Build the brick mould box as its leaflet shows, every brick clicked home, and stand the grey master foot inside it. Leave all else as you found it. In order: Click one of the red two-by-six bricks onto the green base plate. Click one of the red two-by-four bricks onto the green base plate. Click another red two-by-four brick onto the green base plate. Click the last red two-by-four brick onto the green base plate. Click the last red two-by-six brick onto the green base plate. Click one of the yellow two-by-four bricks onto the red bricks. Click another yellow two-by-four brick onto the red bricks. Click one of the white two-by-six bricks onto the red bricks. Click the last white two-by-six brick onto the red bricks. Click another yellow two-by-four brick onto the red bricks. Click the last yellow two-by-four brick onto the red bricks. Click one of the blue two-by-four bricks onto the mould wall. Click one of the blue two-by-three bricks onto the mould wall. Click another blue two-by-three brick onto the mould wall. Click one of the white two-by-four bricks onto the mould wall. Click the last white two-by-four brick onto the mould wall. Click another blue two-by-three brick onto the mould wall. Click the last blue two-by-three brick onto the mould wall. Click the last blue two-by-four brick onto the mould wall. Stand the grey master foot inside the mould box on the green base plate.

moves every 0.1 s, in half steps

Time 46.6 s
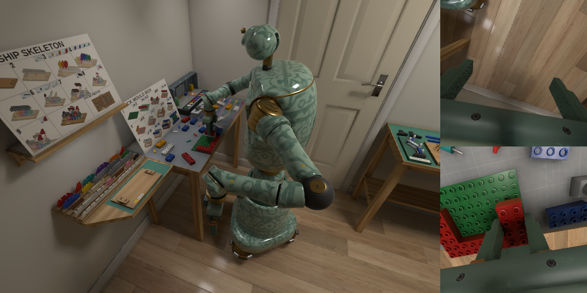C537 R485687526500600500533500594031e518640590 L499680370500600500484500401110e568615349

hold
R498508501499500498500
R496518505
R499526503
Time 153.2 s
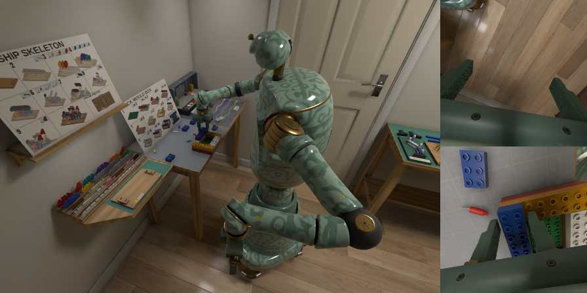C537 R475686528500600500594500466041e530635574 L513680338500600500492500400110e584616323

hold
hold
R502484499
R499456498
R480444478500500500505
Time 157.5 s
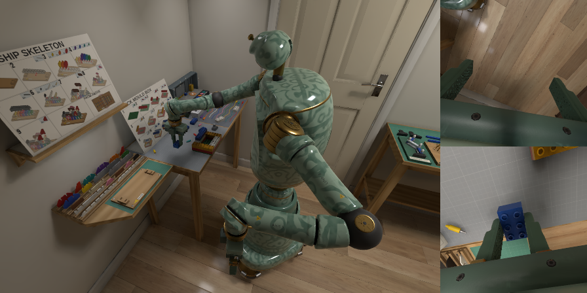C537 R446678488498600500593502463031e497635535 L513680338500600500492500400110e584616323

R602488572500494496500
R598498568500494496500
R573502549
R549502532
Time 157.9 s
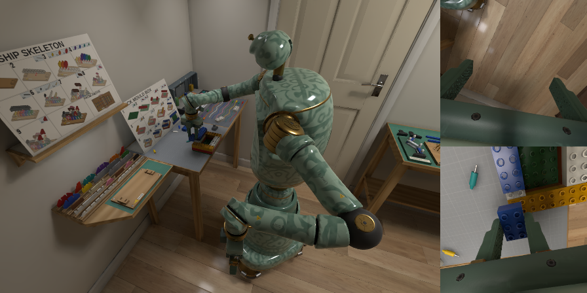C537 R464677500499600500594501466031e508636555 L514680338500600500492500400110e584616323

R525502515
R507500505
hold
hold
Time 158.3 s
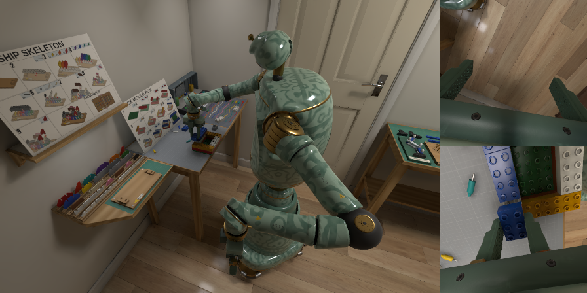C537 R465677501500600500594500466031e510635558 L513680338500600500492500400110e584616323

R501506497502500499500
R501516497
R500526500
R501530502
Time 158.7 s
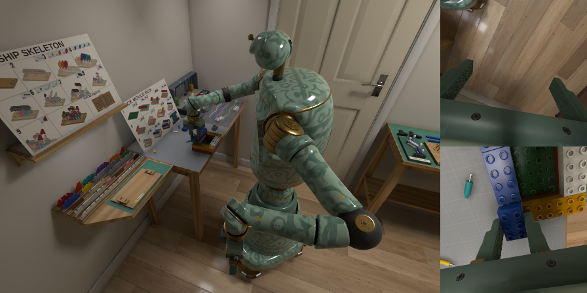C537 R465682501501600501594500466031e510637557 L513680338500600500492500400110e584616323

R502524504
R501514502
R501508502
R501506502e505510496
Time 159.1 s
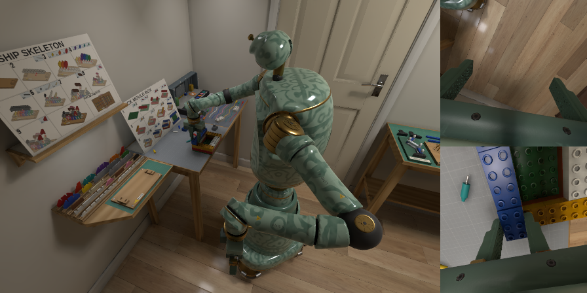C537 R466684501500600500594500466031e512639557 L513680338500600500492500400110e584616323

R501510502
R501516502
R501522502
R501526502
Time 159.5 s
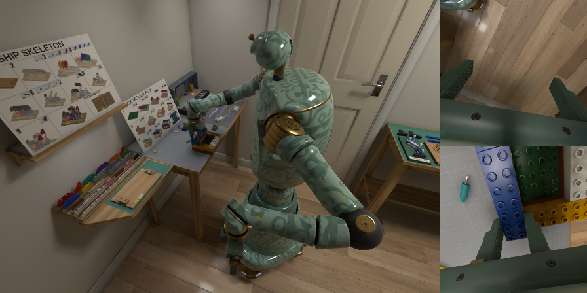C537 R466685501500600500594500466031e512641556 L514680338500600500492500400110e584616323

hold
R503520501
R503510501
R503502501
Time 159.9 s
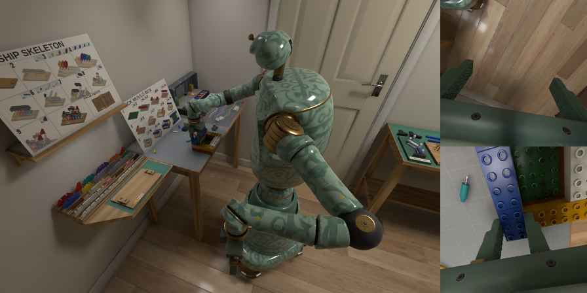C537 R466686501500600500594500467031e512641556 L513681338500600500492500400110e584616323

R503500501
hold
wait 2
R500500500501498497510
hold
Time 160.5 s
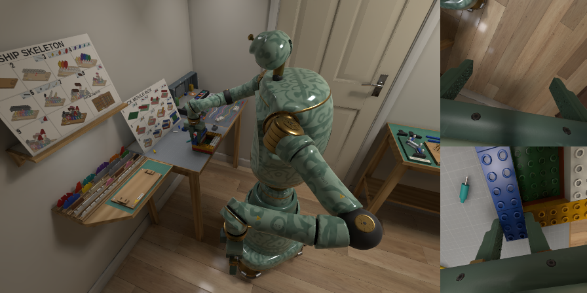C537 R466686502501600500594500467040e512641556 L513680338500600500492500400110e584616323

R500498500500500500500
hold
R501496502
R506476508
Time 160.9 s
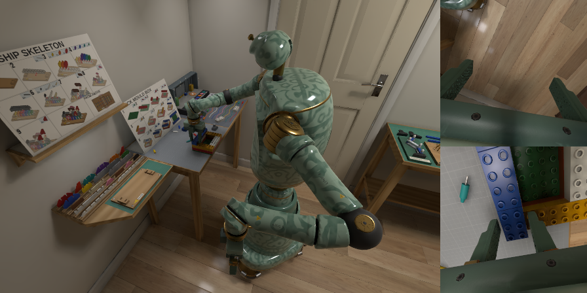C537 R466685502501600500594500467041e512640556 L513680338500600500492500400110e584616323

R513454522498500501505
R532450556
R549460587e559468576
R558476605500502500500e584472581
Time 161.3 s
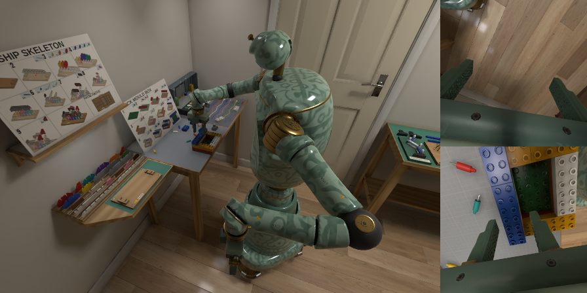C537 R472676513500600500594500467046e519633568 L513680338500600500492500400110e584616323

R561492610e595470576
R561498610e603462570
R564498611e608450561
R564498611502502499500
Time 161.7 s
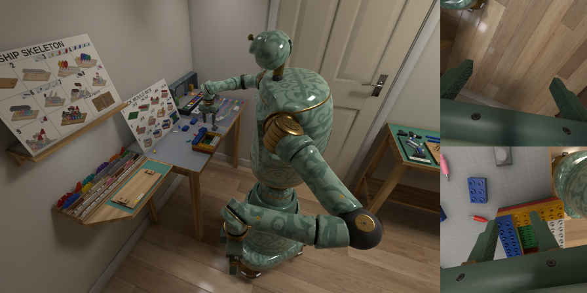C537 R485674538499600499594500466046e542625584 L513680338500600500492500400110e584616323

R561500610
R560500609
R561498610
R561498610499502498500
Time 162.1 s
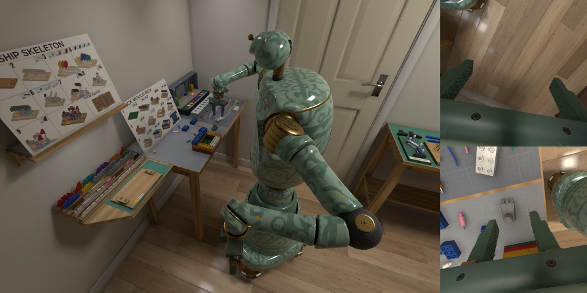C537 R497675559500600500594500465046e562600591 L513680338500600500492500400110e584616323

R561498610
R558498610500502500500e548412483
R559498611
R562498612
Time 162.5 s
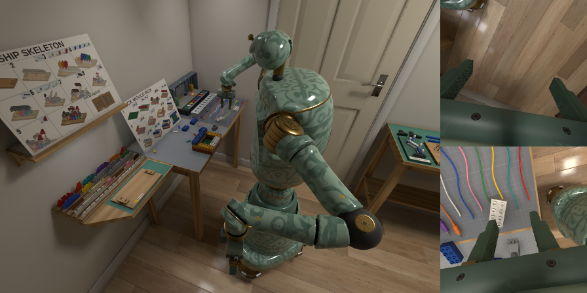C537 R512675587500600499593500464046e573579588 L513680338500600500492500400110e584616323

R561500611
R560506609502502499500
R558516605
R550536593
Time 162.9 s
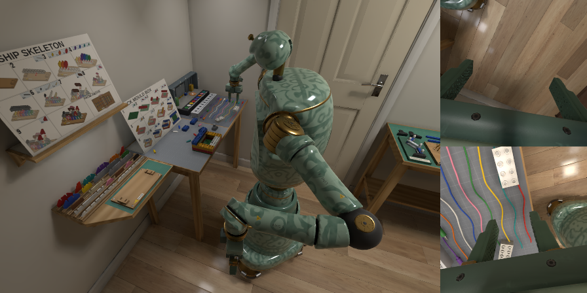C537 R525676611500600500593500462046e577577587 L513680338500600500492500400110e584616323

R541556574500500500500
R524558544
R509548518
R501528502
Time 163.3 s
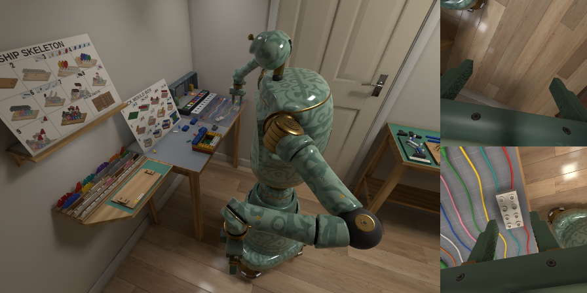C537 R531688622500600499593500462046e575585589 L513680338500600500492500400110e584616323

hold
hold
hold
R500500500
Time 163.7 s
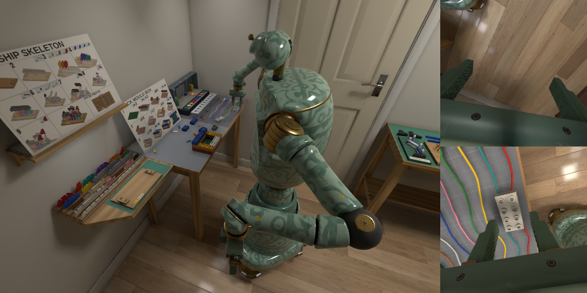C537 R531689622500600500593500462046e574585589 L513680338500600500492500400110e584616323

hold
R498504501
R497512504
R496522506
R498530505
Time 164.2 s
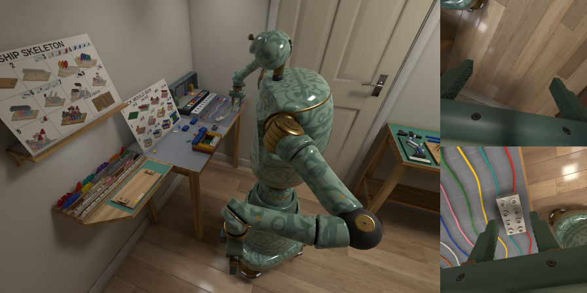C537 R530691623500600500593500462046e573588590 L513680338500600500492500400110e584616323

R500530500
R500522500
R500512500
hold
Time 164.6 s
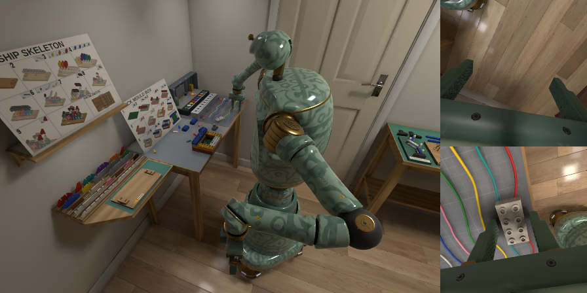C537 R530697623500600500593500462046e571591590 L513680338500600500492500400110e584616323

hold
R500500500501500502460
R500500500501500502460
R502500499500500500469
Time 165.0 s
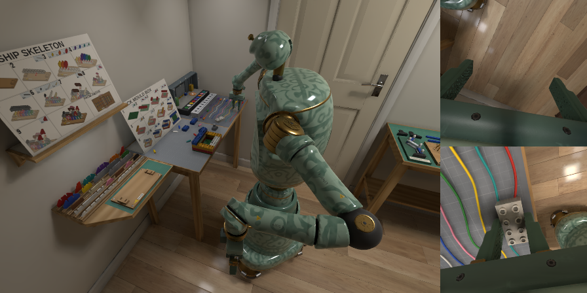C537 R530697623500600500593500462031e572591590 L513680338500600500492500400110e584616323

hold
R500500500
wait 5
R500502500
hold
hold
R499476498
R496446491500498500500
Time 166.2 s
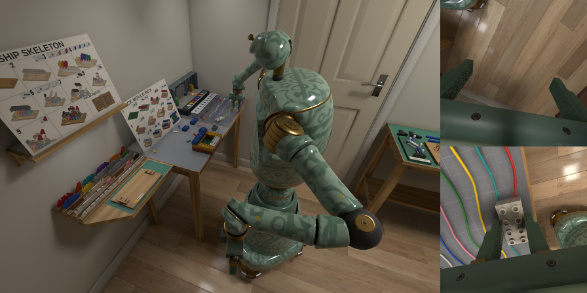C537 R530695623500600500593500462031e572590590 L513680338500600500492500400110e584616323

R489418472500486500500
R479404448500470500500
R466422421499460498500
R455452399499452498500
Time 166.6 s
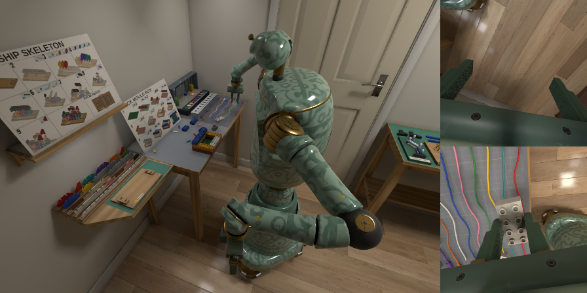C537 R527679615500600501597500477031e577578587 L513680338500600500492500400110e584616323

R451480390498448501500e502498499
R450492384498444501500
R449498382498440501500
R450502384499440498500
